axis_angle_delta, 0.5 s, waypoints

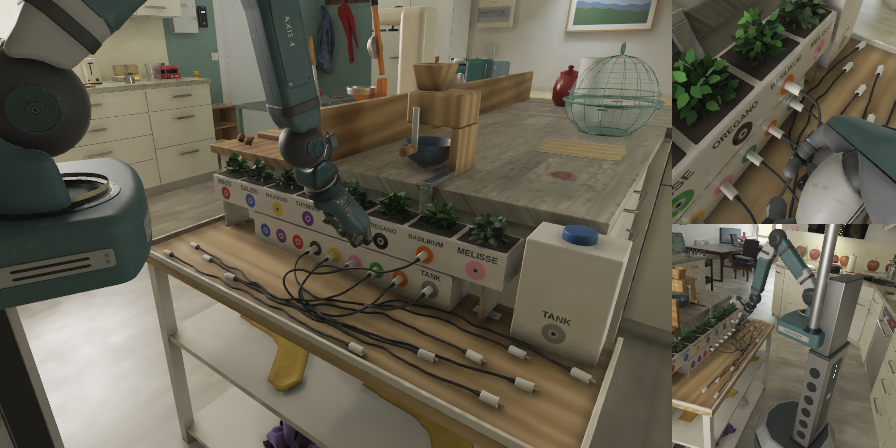R 505 134 149, 14 64 -76, 55 -68 -47, 13, tips 17 27 106, 17 67 108, 6 44 74. Base. Camera 143 -571 504, 40 83 -39, 90 -44 -1

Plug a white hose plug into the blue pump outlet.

position: -11.7 14.6 0.0; rotation: -0.09 -0.26 0.96 35.9; gripper: 1.4; thumb: 0.0 0.0 0.0; index: 0.0 0.0 0.0; middle: 0.0 0.0 0.0
base: 0.0 0.0 0.0
